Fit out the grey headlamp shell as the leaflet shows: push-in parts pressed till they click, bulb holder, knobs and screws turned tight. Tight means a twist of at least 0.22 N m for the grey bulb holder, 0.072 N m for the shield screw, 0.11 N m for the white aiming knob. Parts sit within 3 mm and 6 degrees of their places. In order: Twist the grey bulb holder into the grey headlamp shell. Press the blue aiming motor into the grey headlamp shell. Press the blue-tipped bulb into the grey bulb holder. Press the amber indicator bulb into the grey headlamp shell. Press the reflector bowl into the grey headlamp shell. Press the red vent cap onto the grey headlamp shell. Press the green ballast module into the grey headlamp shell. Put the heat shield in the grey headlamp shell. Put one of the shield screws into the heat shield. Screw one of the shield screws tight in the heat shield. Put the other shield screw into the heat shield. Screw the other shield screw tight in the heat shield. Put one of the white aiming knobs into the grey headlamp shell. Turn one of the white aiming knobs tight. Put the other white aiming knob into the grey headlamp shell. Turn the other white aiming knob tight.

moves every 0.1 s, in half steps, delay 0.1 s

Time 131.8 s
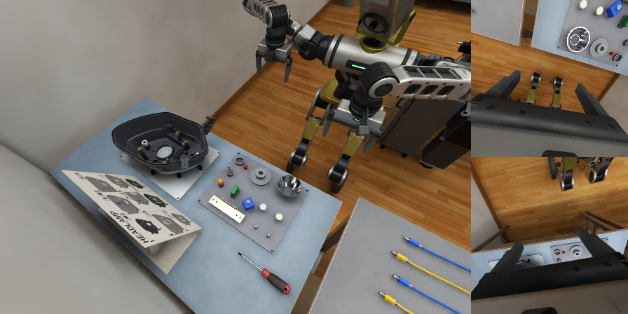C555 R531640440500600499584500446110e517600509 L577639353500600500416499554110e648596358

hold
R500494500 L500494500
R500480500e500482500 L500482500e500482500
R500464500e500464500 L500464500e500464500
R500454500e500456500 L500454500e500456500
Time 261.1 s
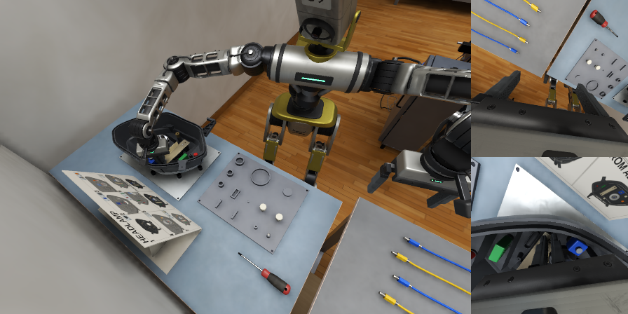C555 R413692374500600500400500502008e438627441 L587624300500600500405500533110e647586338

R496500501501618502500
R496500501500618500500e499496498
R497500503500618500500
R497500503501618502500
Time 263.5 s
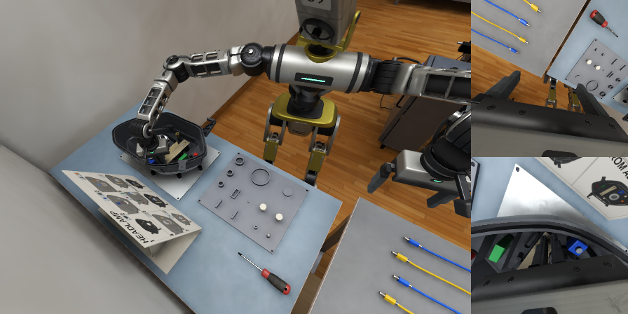C555 R413692374500600500400500503008e438626441 L587624300500600500405500533110e647587338

R496500501501618502500
R496500501500618500500
R497500503500618500500
R499500503501618502500
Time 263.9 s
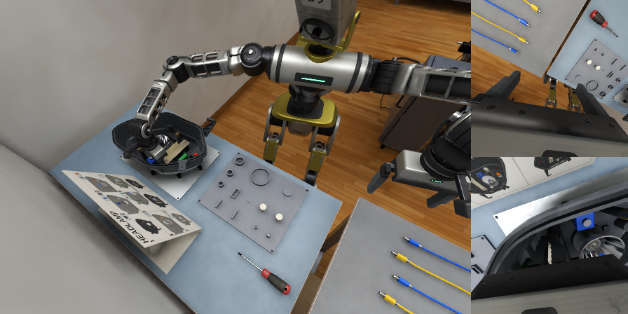C555 R412692375500600500440500580008e438627441 L587624300500600500405500533110e647587338

R499500503501618502500
R499500503500600500510
R500500500500518500505
R501500497500430500500
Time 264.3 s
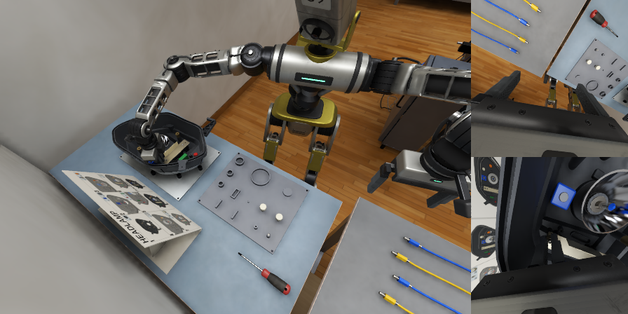C555 R412692375500600500510500600018e438627442 L587624300500600500405500533110e647587338

R503500497500390500500
R501500497500382500500
R503500497500382500500
R503500497500382500500
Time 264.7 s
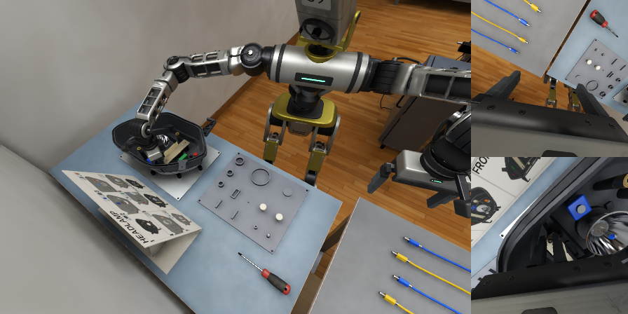C555 R412692375500600500435500576013e438627441 L587624300500600500405500533110e647587338

R504500499502382499500e500492500
R504500500501382497500
R502500499499382498500
R503502501500398500487
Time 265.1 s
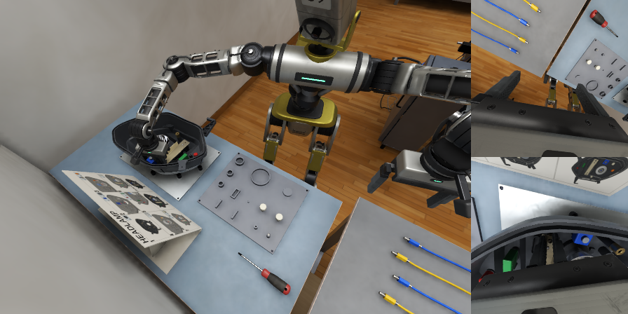C555 R413692374500600501400500496013e438626441 L587624300500600500405500533110e647586338

R500500500500482500500
R497500499500572500500
R496500500500610500500
R496500500501618502500
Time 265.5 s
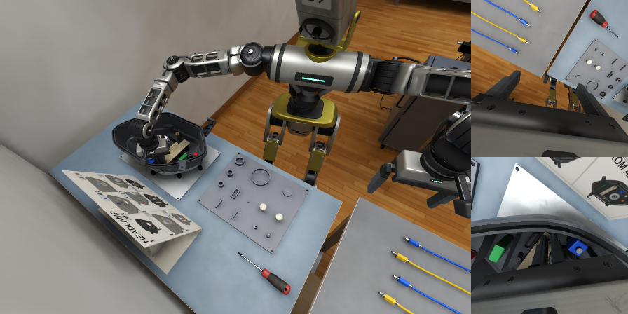C555 R413692374500600500400500503008e438627441 L587624300500600500405500533110e647586338

R496500501501618502500
R496500501501618502500
R497500503500618500500
R499500503500618500500
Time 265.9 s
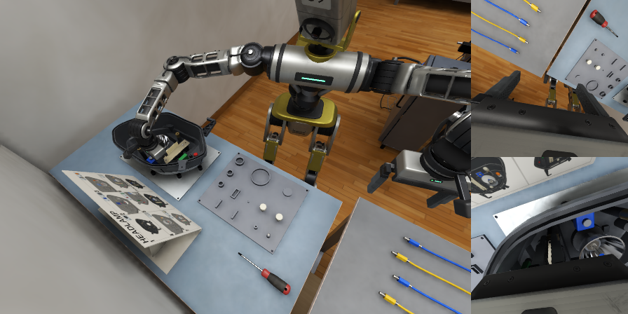C555 R412692375500600500440500580008e438627441 L587624300500600500405500533110e647586338

R499500503501618502500
R499500503501602502510
R500500500500518500505
R501500497502430499500
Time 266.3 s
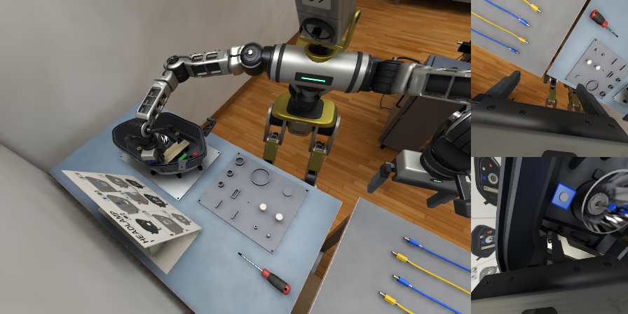C555 R412692375500600500510500600016e438627442 L587624300500600500405500533110e647586338

R501500497500390500500
R501500497499382498500
R503502497500382500500e499494496
R505502496500382500500
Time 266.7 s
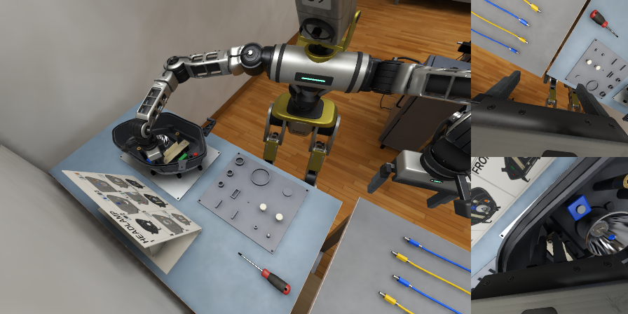C555 R412692375500600500435500576013e438627441 L587624300500600500405500533110e647586338

R504502499500382500500
R504502499499382498500
R504502500499382498500
R504502500500398500487
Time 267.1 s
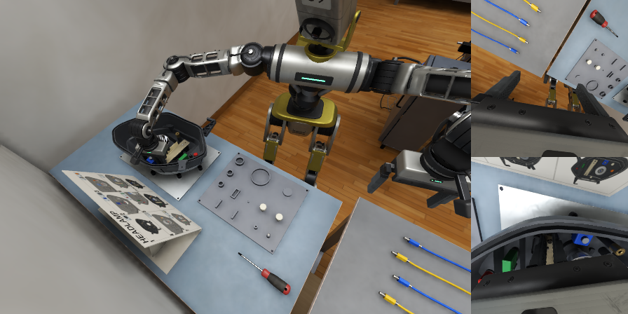C555 R413692374500600500400500496013e438626441 L587624300500600500405500533110e647586338

R500502500500482500500
R496502500500570500500
R496502500500610500500
R496502500500618500500
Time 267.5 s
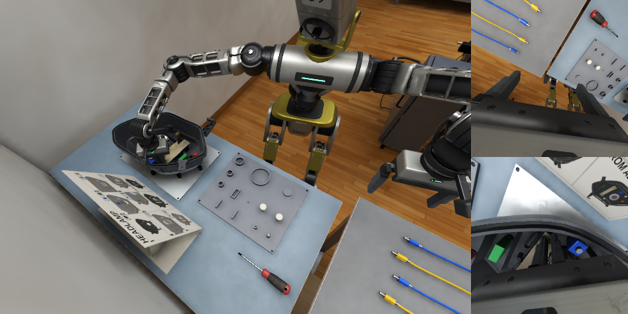C555 R413692374500600500400500502008e438627441 L587624300500600500405500533110e647586338

R496502501500620500500
R496502501502618499500
R497502503502618499500
R499502503501618502500
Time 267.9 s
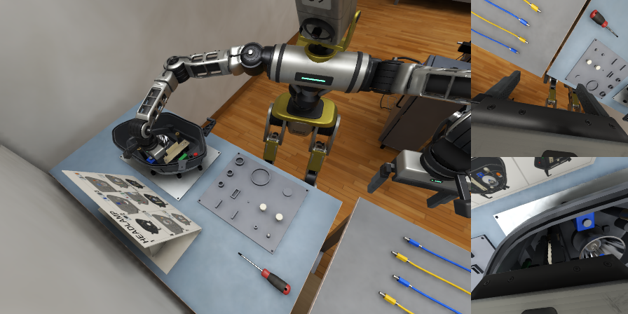C555 R412692375500600500439500579008e438627441 L587624300500600500405500533110e647586338

R499502503501618502500
R501502502500602500510
R500502500500520500505e499496496
R501502497502430499500
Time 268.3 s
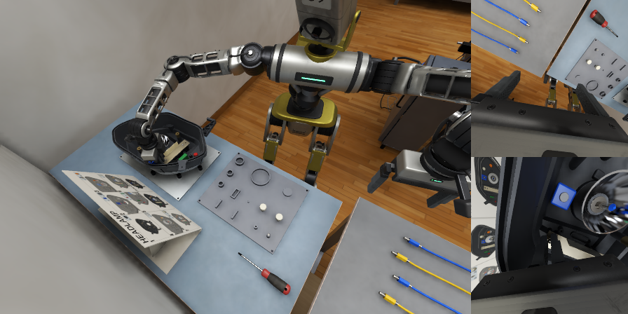C555 R412692375500600500510500600016e438627442 L587624300500600500405500533110e647586338

R501502497502388499500
R501502497499382498500
R503504497499382498500
R505504496500382500500
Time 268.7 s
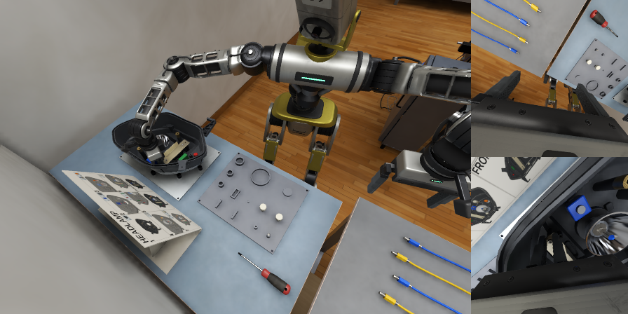C555 R412692375500600500435500576013e438627441 L587624300500600500405500533110e647586338

R506504498500382500500
R506504500499382498500
R504504500499382498500
R503504501500398500487
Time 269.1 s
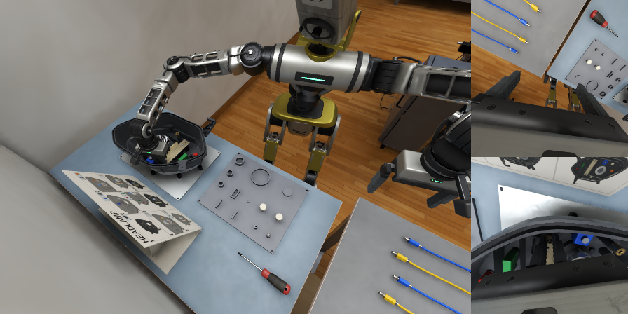C555 R413692374500600500400500497013e438627442 L587624300500600500405500533110e647586338

R500504500500480500500
R497504499500570500500
R496504500500612500500e499496496
R496504500500620500500
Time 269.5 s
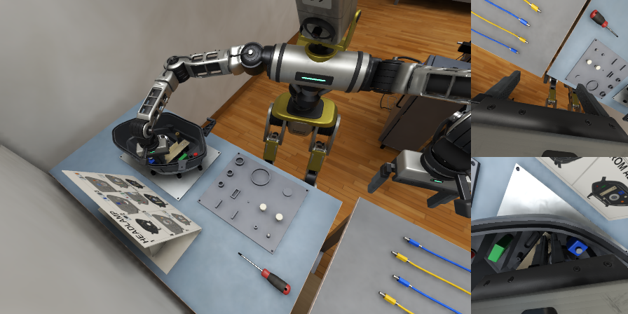C555 R413692374500600500400500502008e438626441 L587624300500600500405500533110e647586338

R496504501500620500500
R496504501500620500500
R497504503500620500500
R497504503502622499500
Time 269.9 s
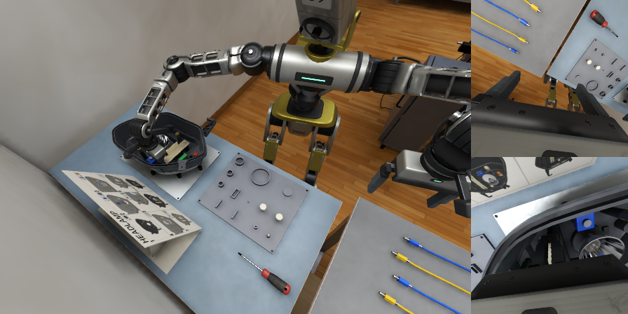C555 R412692375500600500438500579008e438626442 L587623300499600500405500533110e647586338

R499504503502622499500
R499504503501612502500
R501504502501572502500
R500504500
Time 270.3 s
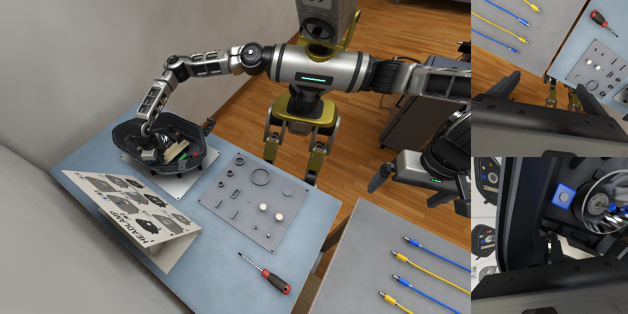C555 R412692376500600500516500599008e438626442 L587623300499600500405500533110e647586338

hold
hold
R500504496499452498510
R500504496499404498505
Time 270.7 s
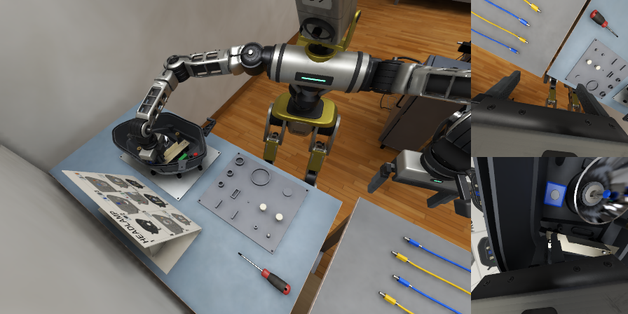C555 R412692376500600500516500599008e438627442 L587624300500600500405500533110e647586338

R500504496500386500500
R502504495500382500500
R503504497502380499500
R503502497501382497500
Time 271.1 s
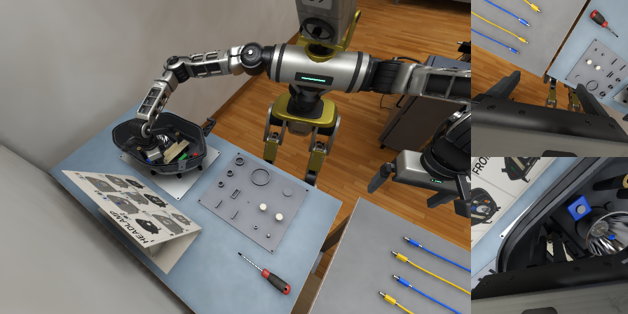C555 R412692375499600500435500576013e438627441 L587624300500600500405500533110e647586338

R506502498499382498500
R506502498499382498500e499490503
R504502500500382500500
R503502501500398500487
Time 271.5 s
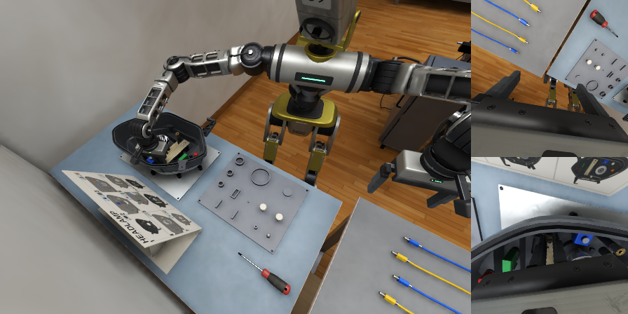C555 R413692374500600500400500496013e438626441 L587624300500600500405500533110e647587338

R500502500500482500500
R497502499500570500500
R496502500500610500500
R496502500500620500500
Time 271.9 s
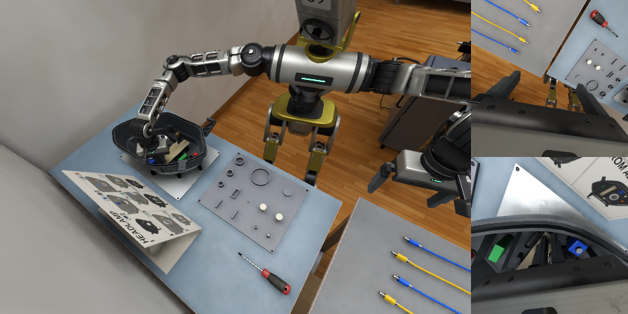C555 R413692374500600500400500501008e438626441 L587623300500600500405500533110e647587338

R496502501500622500500
R496502501500620500500
R497502503500620500500
R497502503500620500500
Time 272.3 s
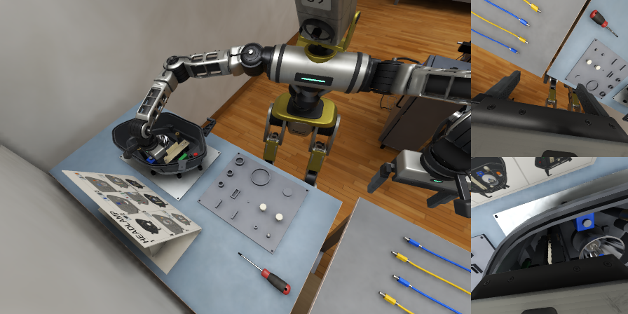C555 R412692375500600500438500579008e438627442 L587623300500600500405500533110e647587338

R499502503500620500500
R499502503501604502510
R500502500500522500505
R500502496500434500500
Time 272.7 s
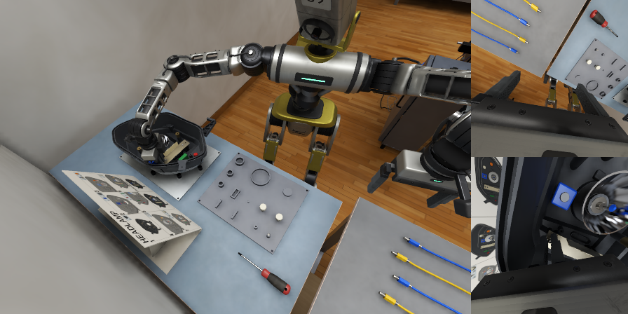C555 R412692376500600500508500600016e438627442 L587624300500600500405500533110e647587338

R500502496502392499500
R502502495502382499500
R503502497499382498500
R504502499499382498500
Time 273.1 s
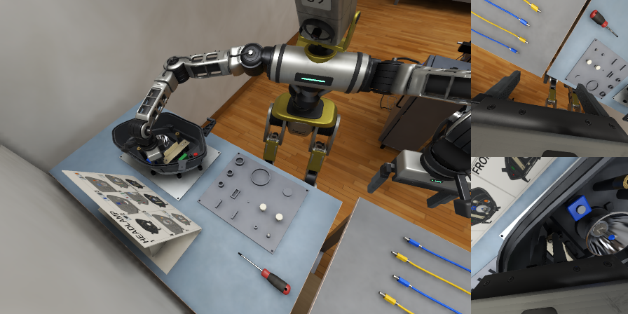C555 R412692375500600501435499576013e438627441 L587624300500600500405500533110e647587338

R504502499500382500500
R506502498500382500500e499494498
R504502500499382498500
R503502501499398498487
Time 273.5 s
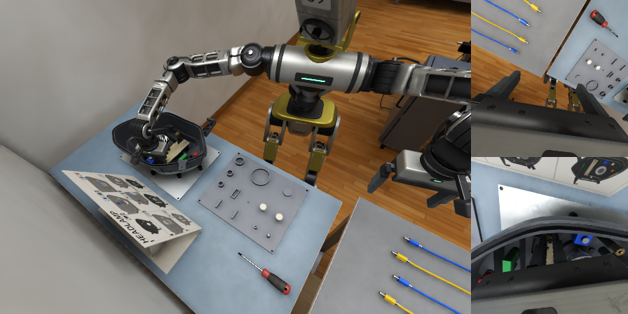C555 R413692374500600500400500496013e438626441 L587623300500600500405500533110e647586338

R500502500500482500500
R497502499500570500500
R496502500500612500500
R496502500501620502500
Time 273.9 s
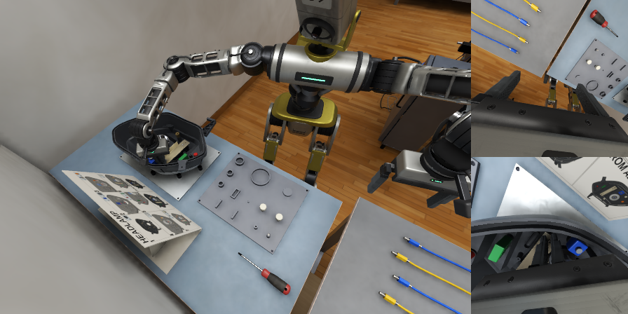C555 R413692374500600500400500501008e438627441 L587624300500600500405500533110e647586338

R496502501501620502500
R496502501500620500500
R497502503500622500500
R499502503502622499500
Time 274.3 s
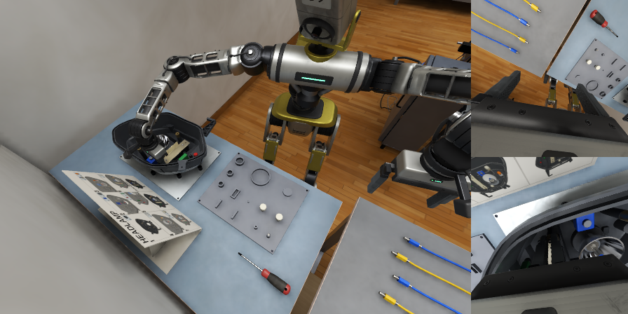C555 R412692375500600500438500579008e438627442 L587624300500600500405500533110e647586338

R499502503502620499500
R499502503501612502510
R500502500501570502505
R499502498500526500500
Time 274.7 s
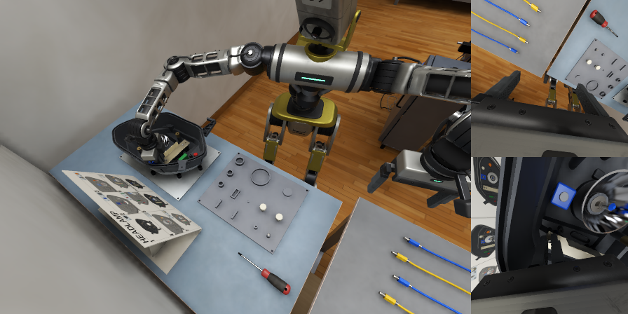C555 R412692376500600500516500599018e438627442 L587623300499600500405500533110e647586338

hold
hold
hold
R499502498500450500500e499496496
